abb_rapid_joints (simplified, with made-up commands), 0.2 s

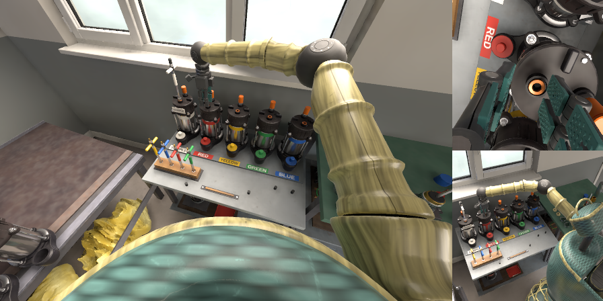R joints 104 5 68 63 -67 -78 -23, 885 133 324, 0 0 -100, 97 -23 0, 40. Torso joints 657. Base. Camera 128 2 821, 64 2 -77, 3 -100 0
MoveAbsJ [104.2,4.5,67.9,63.4,-67.4,-78.4,-22.7], v10, fine, tool0;
g_MoveTo 39.5;
Set_torso [657.2];
Set_base [0.0,0.0,0.0];

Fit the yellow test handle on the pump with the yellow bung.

MoveAbsJ [106.0,4.6,69.2,68.0,-67.2,-78.8,-25.2], v300, fine, tool0;
g_MoveTo 39.8;
